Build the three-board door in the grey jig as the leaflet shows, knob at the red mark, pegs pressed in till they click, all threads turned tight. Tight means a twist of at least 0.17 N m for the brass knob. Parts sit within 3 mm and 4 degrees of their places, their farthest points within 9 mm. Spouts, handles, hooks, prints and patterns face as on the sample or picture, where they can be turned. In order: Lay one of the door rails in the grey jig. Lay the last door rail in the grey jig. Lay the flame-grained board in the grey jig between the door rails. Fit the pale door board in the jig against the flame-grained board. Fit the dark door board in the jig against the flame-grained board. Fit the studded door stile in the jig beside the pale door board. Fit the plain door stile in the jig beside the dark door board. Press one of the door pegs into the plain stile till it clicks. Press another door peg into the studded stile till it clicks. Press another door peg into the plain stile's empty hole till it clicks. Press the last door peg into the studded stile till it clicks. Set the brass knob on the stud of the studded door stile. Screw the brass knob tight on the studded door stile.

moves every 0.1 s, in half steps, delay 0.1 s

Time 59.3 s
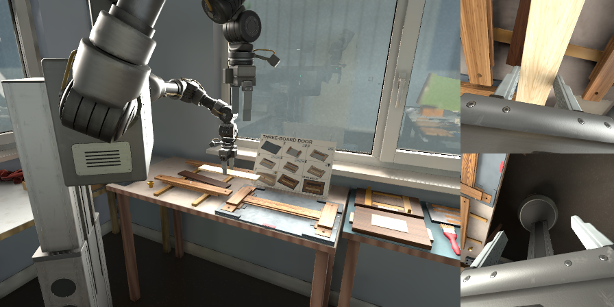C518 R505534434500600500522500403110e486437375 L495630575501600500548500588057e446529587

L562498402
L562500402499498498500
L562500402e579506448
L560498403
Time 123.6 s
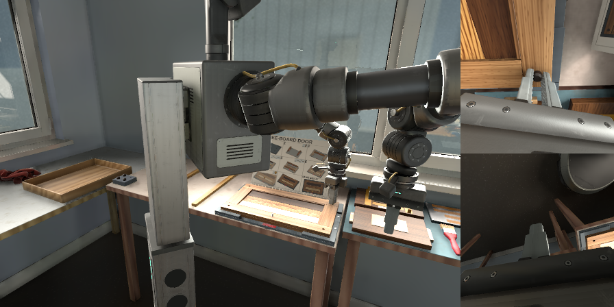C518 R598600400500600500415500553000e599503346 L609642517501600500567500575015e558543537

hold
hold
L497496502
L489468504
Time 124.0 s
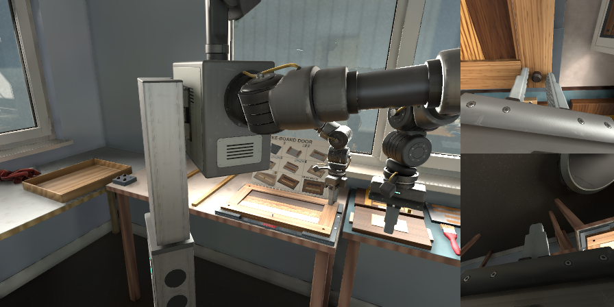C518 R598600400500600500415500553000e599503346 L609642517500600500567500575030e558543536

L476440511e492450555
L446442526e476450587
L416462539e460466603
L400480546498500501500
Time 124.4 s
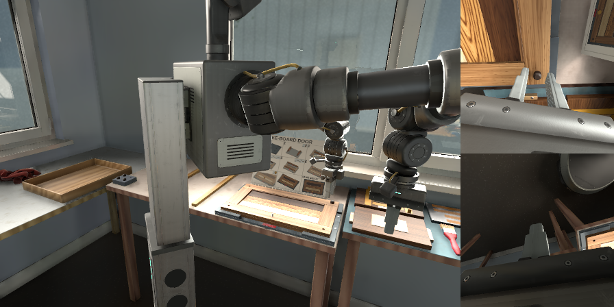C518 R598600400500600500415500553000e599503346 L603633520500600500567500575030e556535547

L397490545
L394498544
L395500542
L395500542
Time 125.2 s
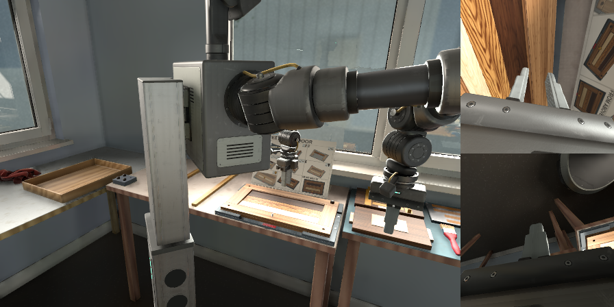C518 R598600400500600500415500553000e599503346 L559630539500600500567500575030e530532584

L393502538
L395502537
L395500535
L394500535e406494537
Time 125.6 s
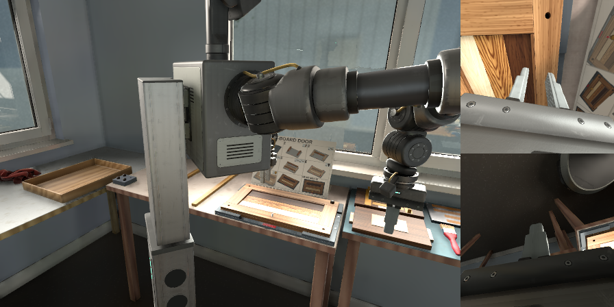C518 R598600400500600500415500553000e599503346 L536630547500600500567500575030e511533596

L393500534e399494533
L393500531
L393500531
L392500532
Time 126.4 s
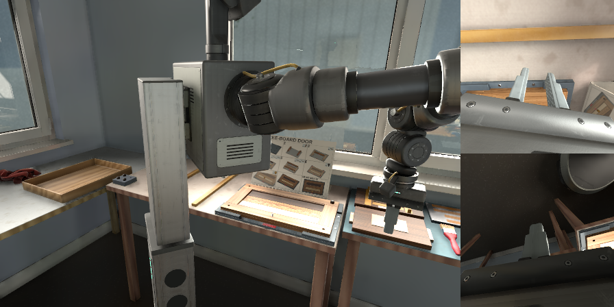C518 R598600400500600500415500553000e599503346 L490630562500600499567500575030e457530605

L390500526
L392500525
L391498523
L388498522
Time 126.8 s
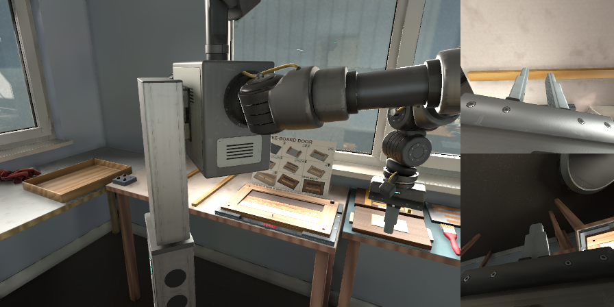C518 R598600400500600500415500553000e599503346 L466630567500600499566500575030e425521596

L389498520
L391500519e415460420
L391500519e427468420
L390500517e437468423
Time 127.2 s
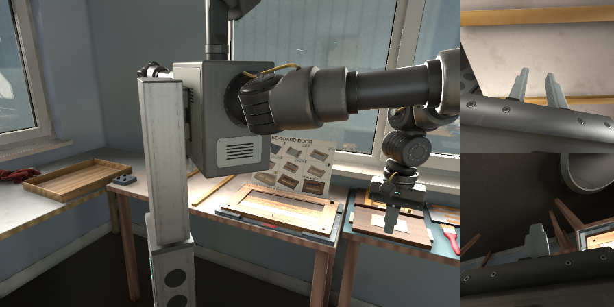C518 R598600400500600500415500553000e599503346 L442630572500600499566500575030e403511579

L389500515e451472431
L389498515e460474438
L389498515
L390500512
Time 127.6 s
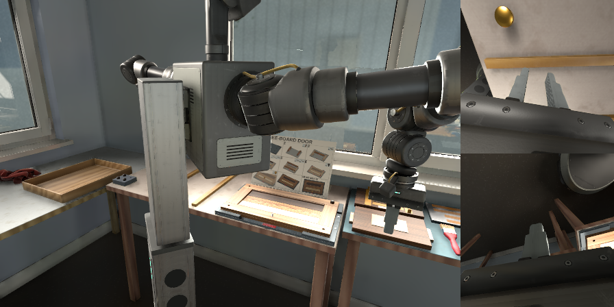C518 R598600400500600500415500553000e599503346 L419630576500600499567500575030e392504564

L390500512
L388500513
L389500511e481504463
L388502506e478516462
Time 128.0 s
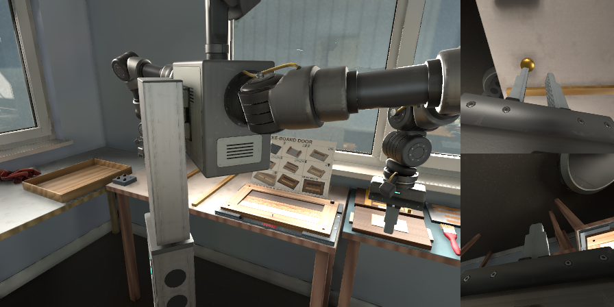C518 R598600400500600500415500553000e599503346 L395630579500600499567500575030e387502556

L390504505
L395514505501500502500
L404526506e488550486
L430536506e483564475
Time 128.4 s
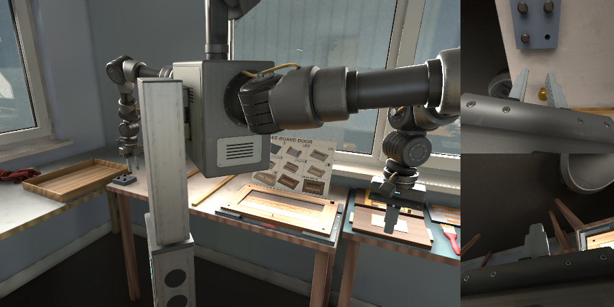C518 R598600400500600500415500553000e599503346 L371631581500600500567500575030e384507551

Re500498500 L451540503e486570476
L475528501e490546487
hold
hold
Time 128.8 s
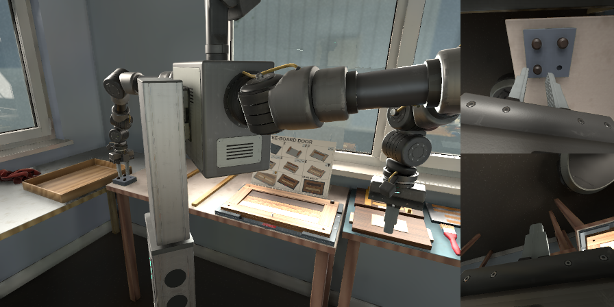C518 R598600400500600500415500553000e599503346 L359639582500600500567500575030e381520546

hold
hold
hold
L500514500
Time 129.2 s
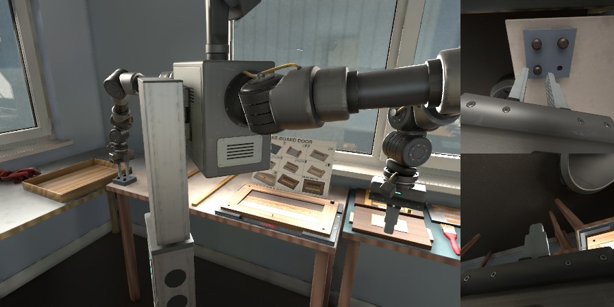C518 R598600400500600500415500553000e599503346 L360639582500600500567500575030e381520546

L500526500
L501528502
L500522500
L500512500
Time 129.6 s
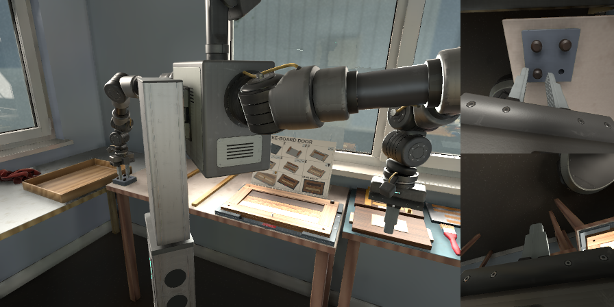C518 R598600400500600500415500553000e599503346 L360643582500600500567500575030e381524546

L499504498
hold
hold
L500500500500500500470
hold
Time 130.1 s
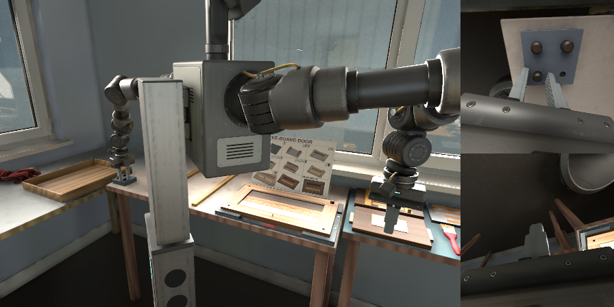C518 R598600400500600500415500553000e599503346 L360644582500600500567500575030e381527546

hold
hold
hold
hold
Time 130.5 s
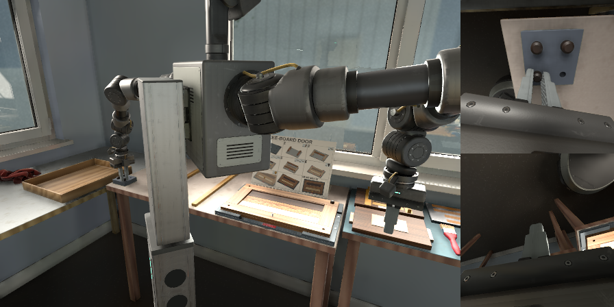C518 R598600400500600500415500553000e599503346 L360644582500600500567500575014e381527546

L500494500
L500472500
L504450500e495456487
L532440503e494442485
L564444503e498440488
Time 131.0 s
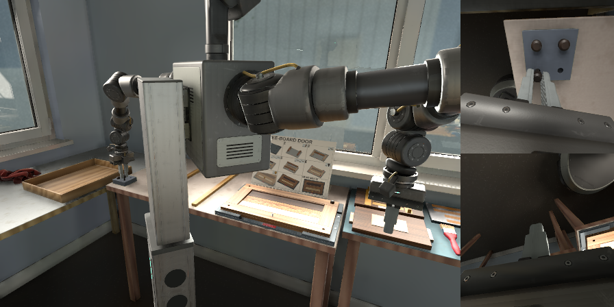C518 R598600400500600500415500553000e599503346 L360639582500600500567500575014e380521545

L592460503e500450493
L608478503e503470501
L614492502
L613500500
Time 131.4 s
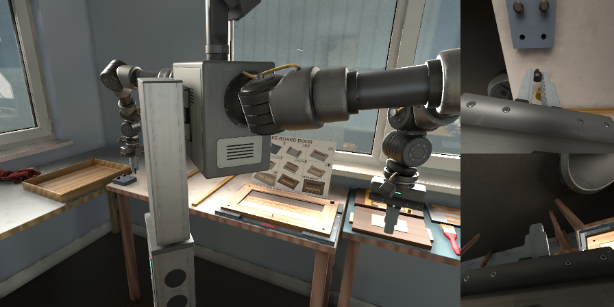C518 R598600400500600500415500553000e599503346 L378630582499600500567500575014e380511543

L615500499
L614500497
L613500493e514516536
L615500492
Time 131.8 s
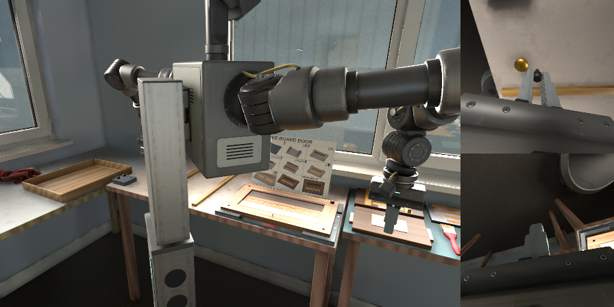C518 R598600400500600500415500553000e599503346 L402630581499600500567500575014e383511549

L614502490
L613502488
L614500486e542528573
L612500482
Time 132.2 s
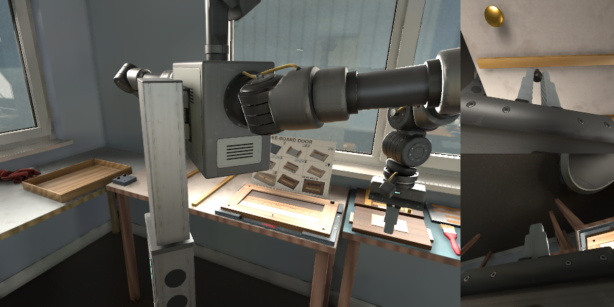C518 R598600400500600500415500553000e599503346 L427630579500600500567500575014e388515561

L613500479
L612500475
L610500474
L609500472e634510605
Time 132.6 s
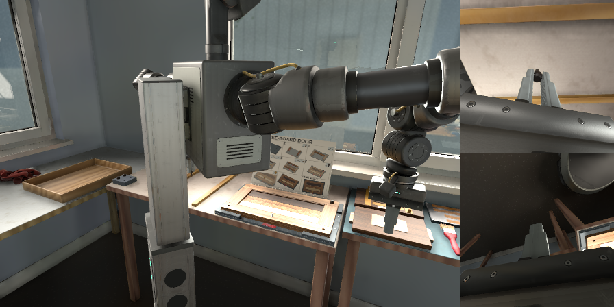C518 R598600400500600500415500553000e599503346 L448630575500600500567500574014e403521580

L610500467e656512600
L609502461
L610500458
L606500456
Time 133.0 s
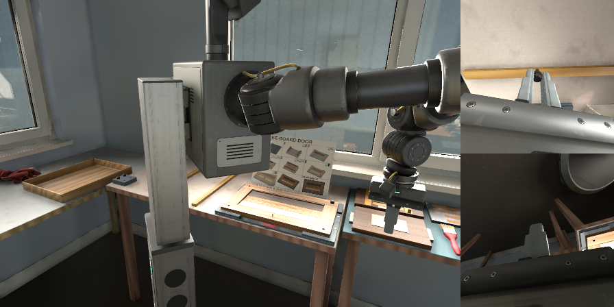C518 R598600400500600500415500553000e599503346 L475630567500600500567500574014e435525600

L606500451
L602500449
L603500446
L601500442
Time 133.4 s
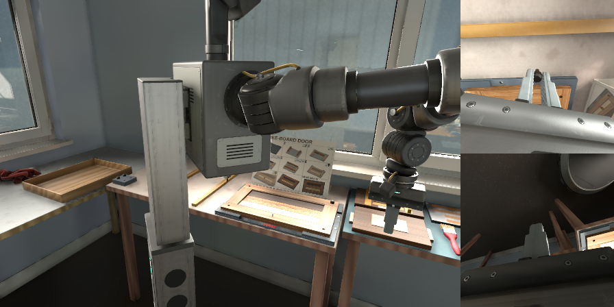C518 R598600400500600500415500553000e599503346 L494630558500600500567500574014e472533606

L598500437
L596498434e653502449
L592498431e640496443
L588500429e625496436
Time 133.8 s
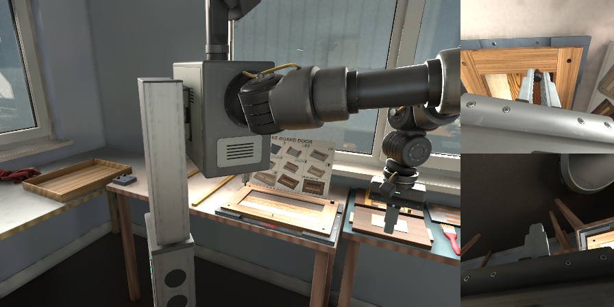C518 R598600400500600500415500553000e599503346 L518630543499600500567500575014e507536598

L587500427
L584500425
L582500421
L579500420
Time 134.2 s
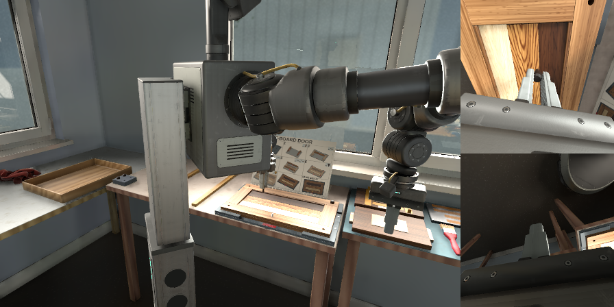C518 R598600400500600500415500553000e599503346 L537630527499600500567501575014e531536582

L579498416
L576498415e566500414
L573500414e561496412
L570500414e554494409
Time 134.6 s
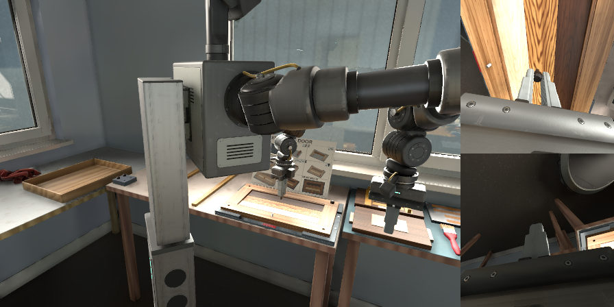C518 R598600400500600500415500553000e599503346 L554630509499600500567501575014e547536564

L568500410e554478400
L567500408e547478397
L565500408
L561502410
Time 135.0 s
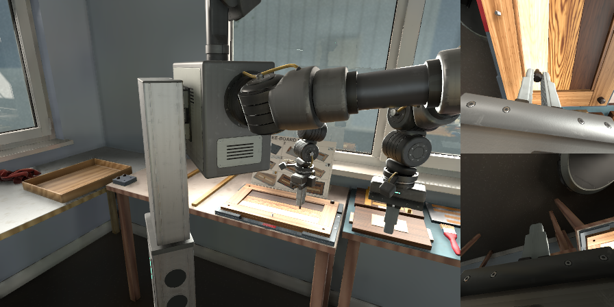C518 R598600400500600500415500553000e599503346 L569630490499600500567501575014e559533542

L556508417
L548514427
L531524450
L516530472
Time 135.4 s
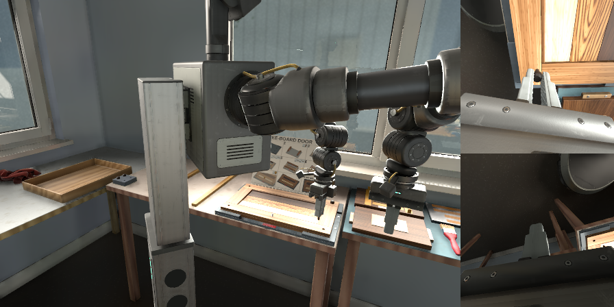C518 R598600400500600500415500553000e599503346 L581632471499600500567501575014e563535522

L507522489
hold
hold
hold
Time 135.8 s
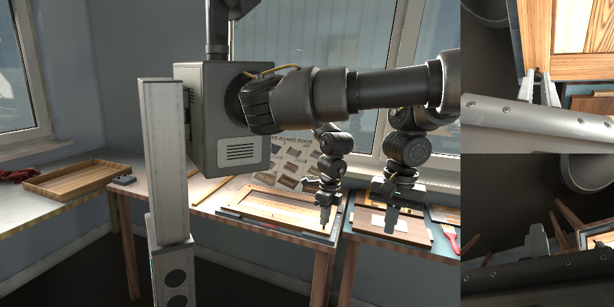C518 R598600400500600500415500553000e599503346 L583636468499600500567500575014e562539517

hold
hold
L500506500
L497512499
L497518499499500498500
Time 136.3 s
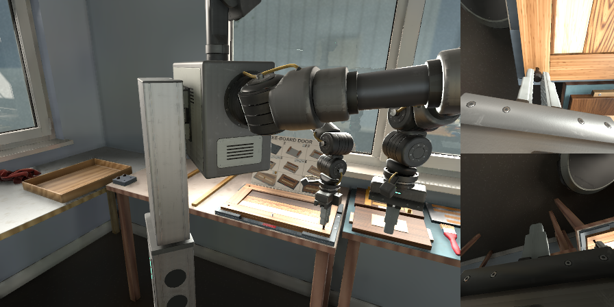C518 R598600400500600500415500553000e599503346 L583636468499600500567500575014e562539517

L499522498
L500526500
L500530500
L500532500
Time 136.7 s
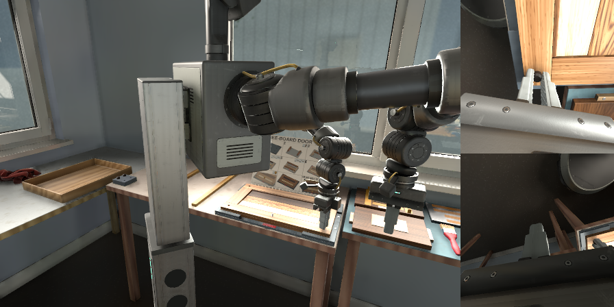C518 R598600400500600500415500553000e599503346 L583640467500600500567500575014e562542517

L498536501
L498534501
L498532501
L498518501
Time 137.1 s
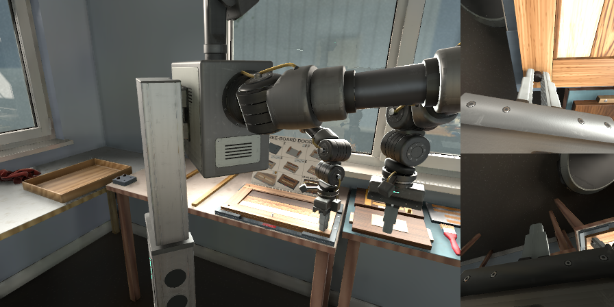C518 R597600400501600500415501553000e599503346 L583642467501600500567499575014e561543516

L498504501
L498502501
hold
hold
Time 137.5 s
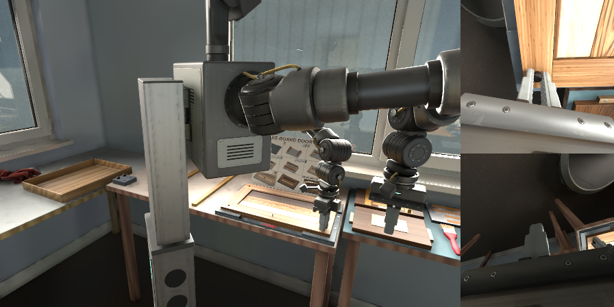C518 R598600400500600500415500553000e599503346 L583642467500600500567500575014e562543516

hold
L498502501501500502516
hold
hold
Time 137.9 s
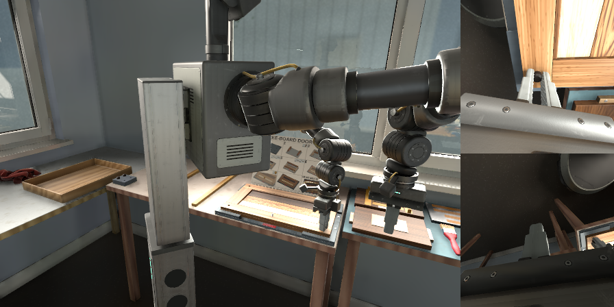C518 R598600400500600500415500553000e599503346 L583642467501600500567500575014e562543516

hold
L500496500
L500474500
L500454500
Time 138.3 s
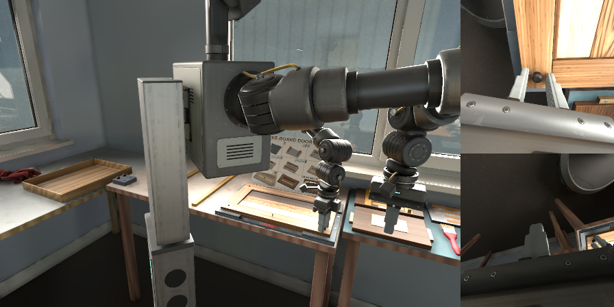C518 R598600400500600500415500553000e599503346 L583642467500600500567500575030e562543516

L500464500
hold
hold
hold
